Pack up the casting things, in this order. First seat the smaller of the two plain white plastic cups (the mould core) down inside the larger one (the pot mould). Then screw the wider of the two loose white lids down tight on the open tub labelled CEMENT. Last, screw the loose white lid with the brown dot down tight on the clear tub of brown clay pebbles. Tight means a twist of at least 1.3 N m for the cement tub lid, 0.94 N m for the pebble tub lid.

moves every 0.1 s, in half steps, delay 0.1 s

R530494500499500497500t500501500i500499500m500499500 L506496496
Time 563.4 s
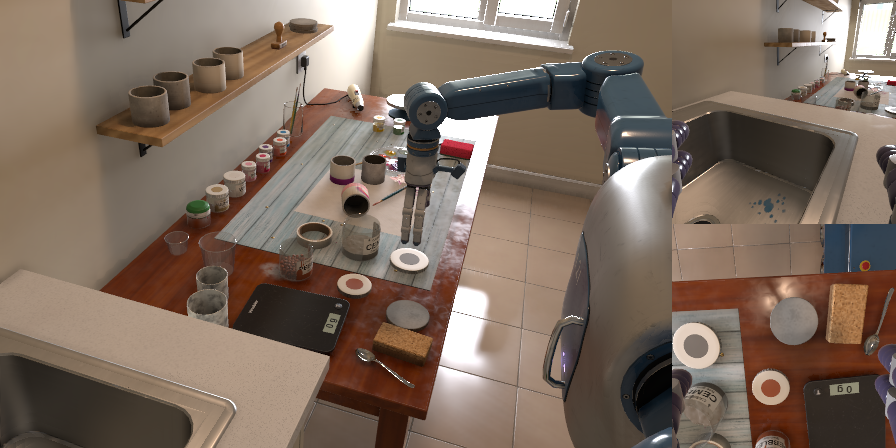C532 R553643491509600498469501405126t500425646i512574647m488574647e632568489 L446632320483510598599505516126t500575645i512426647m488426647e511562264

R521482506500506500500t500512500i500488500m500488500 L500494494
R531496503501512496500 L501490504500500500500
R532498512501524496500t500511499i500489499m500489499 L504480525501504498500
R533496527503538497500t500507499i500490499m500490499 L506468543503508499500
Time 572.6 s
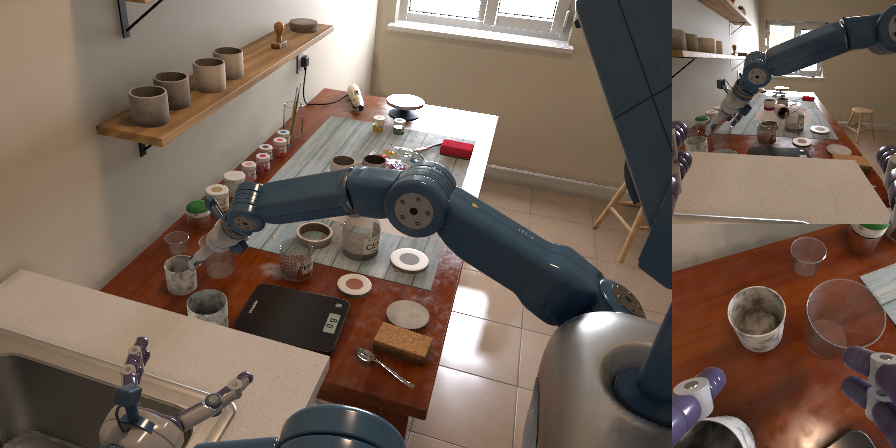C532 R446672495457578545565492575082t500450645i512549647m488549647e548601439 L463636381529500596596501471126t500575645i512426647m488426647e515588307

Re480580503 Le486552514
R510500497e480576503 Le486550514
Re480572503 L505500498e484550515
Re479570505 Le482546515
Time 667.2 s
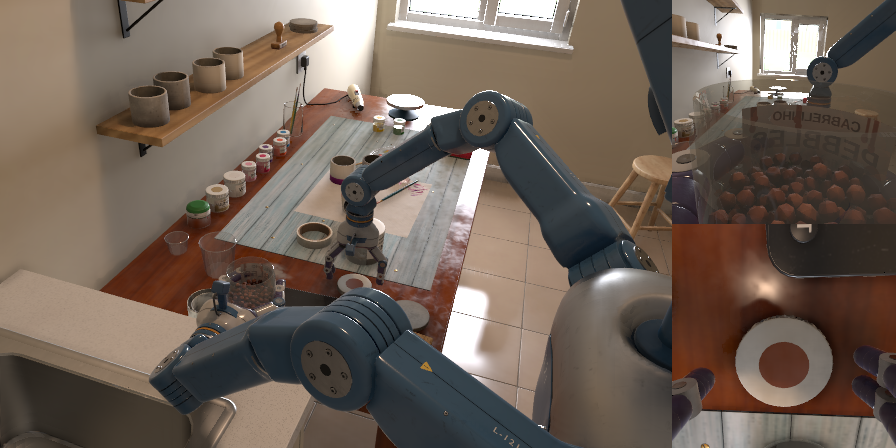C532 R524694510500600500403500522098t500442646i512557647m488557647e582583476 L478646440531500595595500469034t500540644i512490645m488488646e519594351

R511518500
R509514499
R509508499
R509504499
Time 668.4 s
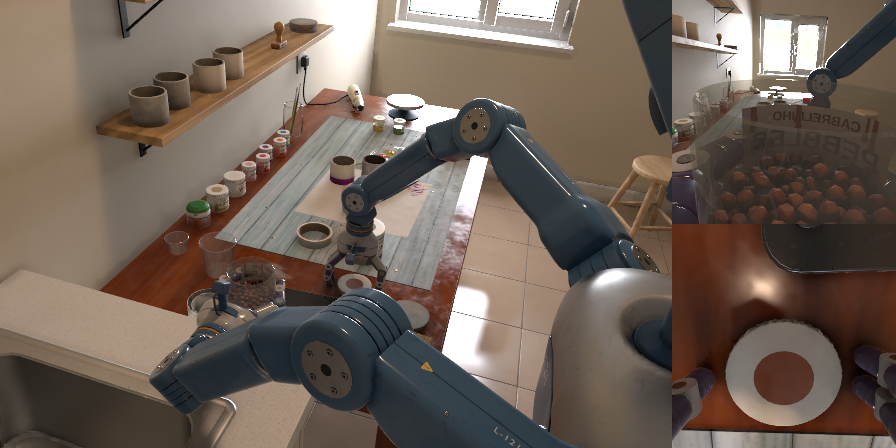C532 R524700511499600500403499523098t500442646i512557647m488557647e580586477 L478646440531500595595500469034t500540644i512490645m488488646e519594351

hold
hold
hold
Rt500513500i500489500m500489500
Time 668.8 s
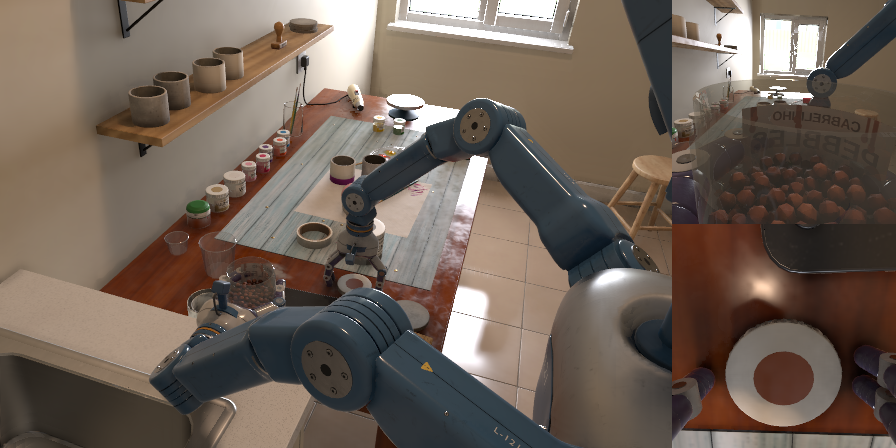C532 R524700511499600500403499523098t500442646i512557647m488557647e580586477 L478646440531500595595500469034t500540644i512490645m488488646e519594351

R509496499
Ri500488500m500488500
R511496500t500505500i500488500m500488500
Rt500497500i500494500m500499500
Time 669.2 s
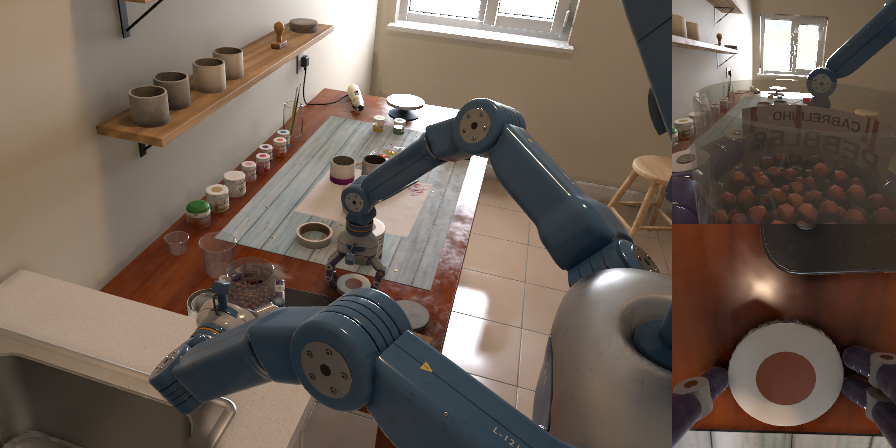C532 R524699510500600500403500523078t500453646i512548647m488548647e580586476 L478646440531500595595500469034t500540644i512490645m488488646e519594351

Rt500501500m500495500
Rt500513500i500492500m500490500
Rt500522498i500487499m500484499
Ri500486499
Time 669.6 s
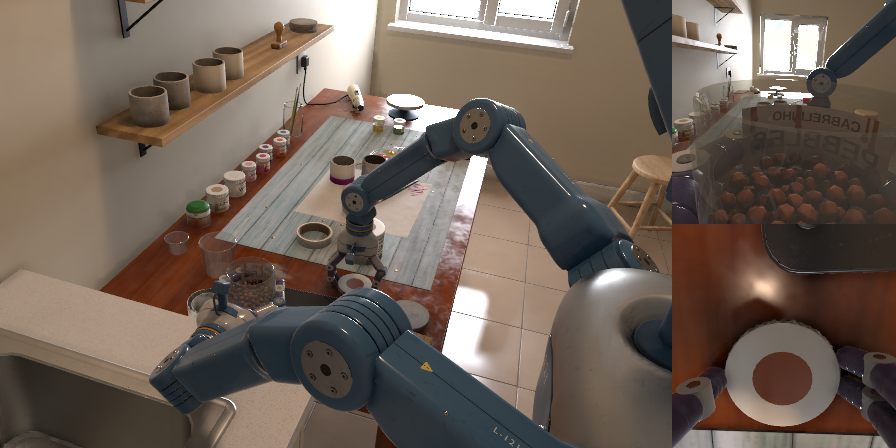C532 R524699511500600500403500523075t500452646i512544647m488544647e580586476 L478646440531500595595500469034t500540644i512490645m488488646e519594351

Rt500525496i500480497m500479497
Rm500478497
hold
hold
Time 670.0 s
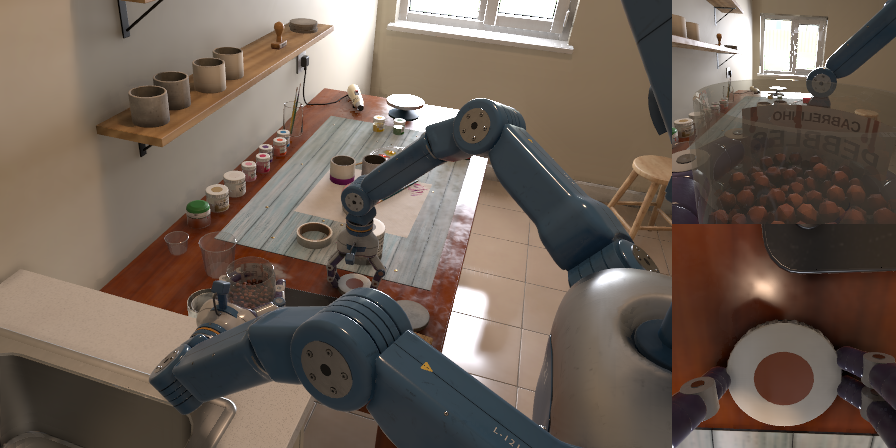C532 R524699511500600500403500523073t500454646i512543646m488544647e580586476 L478646440531500595595500469034t500540644i512490645m488488646e519594351

hold
hold
hold
hold
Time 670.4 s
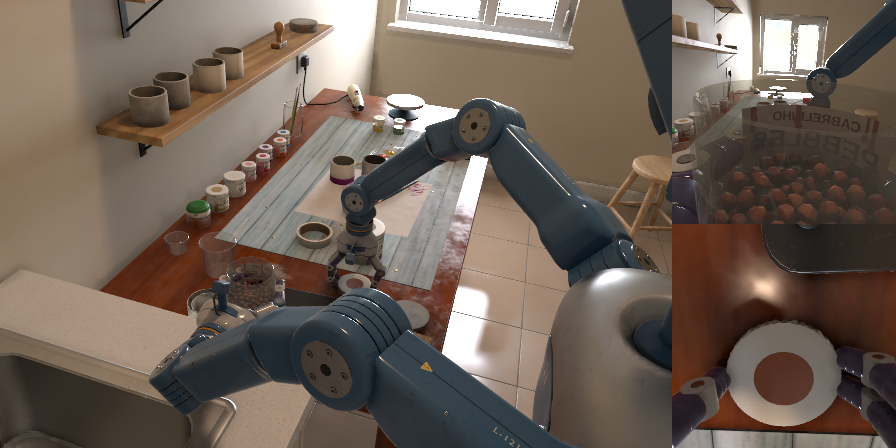C532 R524699511500600500403500523073t500454646i512543646m488544647e580586476 L478646440531500595595500469034t500540644i512490645m488488646e519594351

hold
hold
hold
R509490499
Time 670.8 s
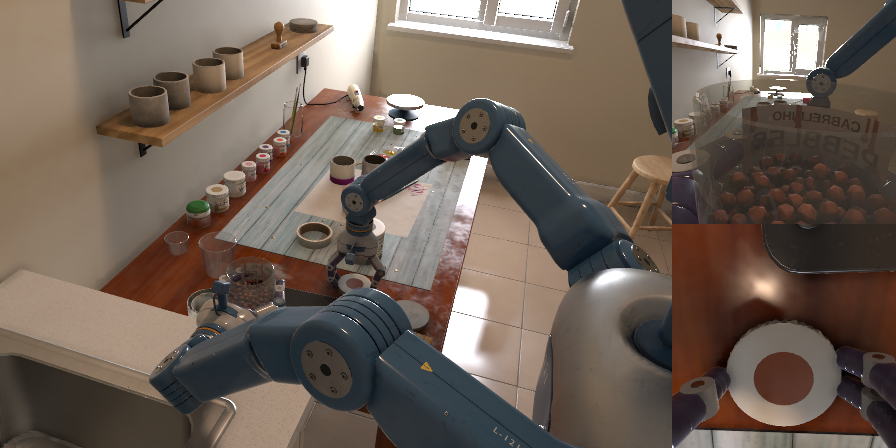C532 R524699511500600500403500523073t500454646i512543646m488544647e580586476 L478646440531500595595500469034t500540644i512490645m488488646e519594351

R509480499
R505462493
R502446484500500500500
R496428471500498500500
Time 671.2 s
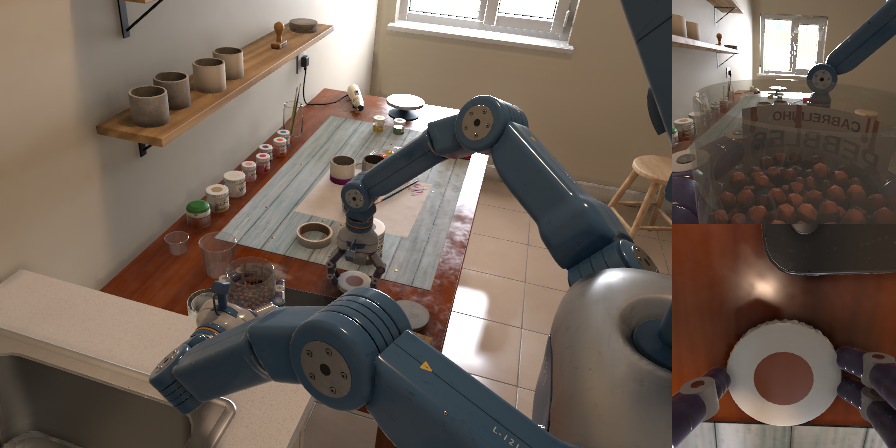C532 R524696510500600500403500523073t500454646i512543646m488544647e581584476 L478646440531500595595500469034t500540644i512490645m488488646e519594351

R487418461500498500500
R479412454502498501500
R472412447500496500500
R467410443499496502500
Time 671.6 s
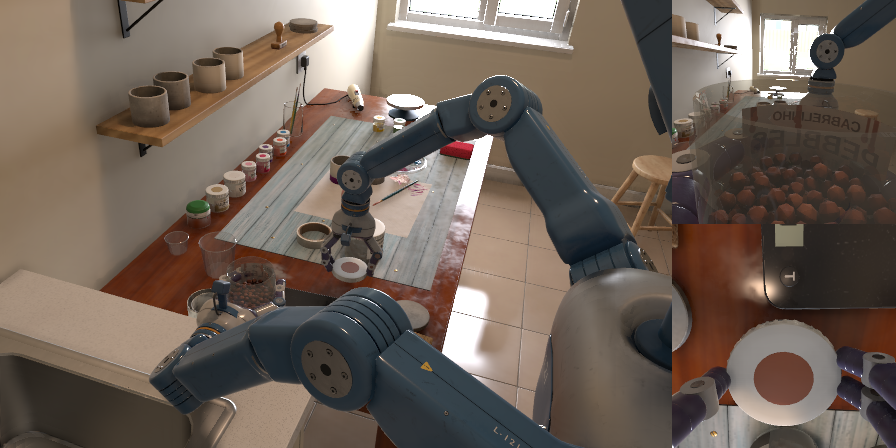C532 R519681503499600501402499521073t500454646i512543646m488544647e584574472 L478646440531500595595500469034t500540644i512490645m488488646e519594351

R466412443499496502500
R466412443
R464412442499496502500
R464412442499496502500
